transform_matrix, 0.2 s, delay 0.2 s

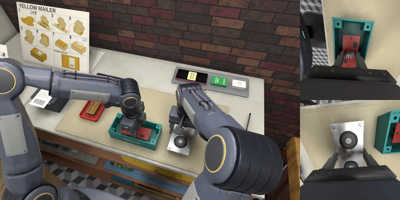R 469 -136 839, 0 0 -100, -5 100 0, 80. L 408 40 849, 0 0 -100, 100 4 0, 36. Base. Camera 69 -184 1542, 56 25 -79, 37 -93 -4
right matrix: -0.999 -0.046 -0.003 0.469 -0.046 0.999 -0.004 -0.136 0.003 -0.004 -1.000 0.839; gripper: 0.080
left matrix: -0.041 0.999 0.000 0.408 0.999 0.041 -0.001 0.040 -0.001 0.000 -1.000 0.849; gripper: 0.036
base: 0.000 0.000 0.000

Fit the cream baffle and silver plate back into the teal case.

right matrix: -0.999 -0.047 -0.004 0.469 -0.047 0.999 -0.004 -0.136 0.004 -0.004 -1.000 0.839; gripper: 0.071
left matrix: -0.054 0.999 0.003 0.407 0.999 0.054 -0.006 0.041 -0.006 0.002 -1.000 0.875
